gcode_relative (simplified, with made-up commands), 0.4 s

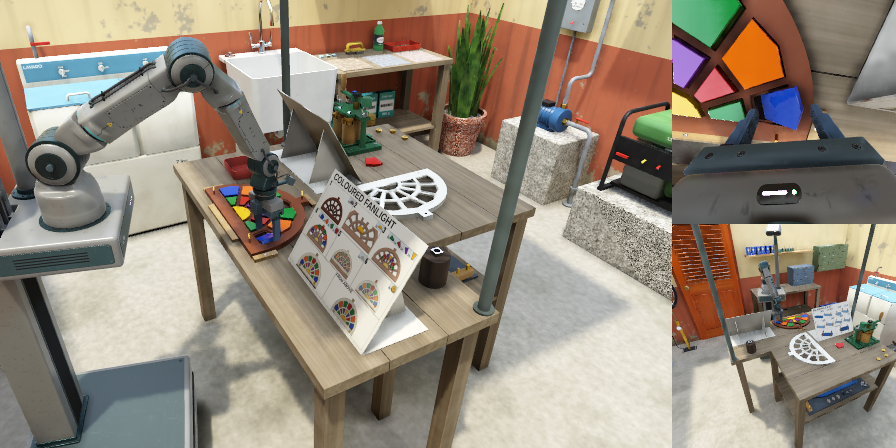R 547 71 47, 1 -1 -100, 49 -87 1, 75. Base. Camera 409 -1210 870, 22 82 -53, 97 -25 3

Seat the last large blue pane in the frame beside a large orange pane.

G91 G1 X-0.3 Y0.0 Z-14.1
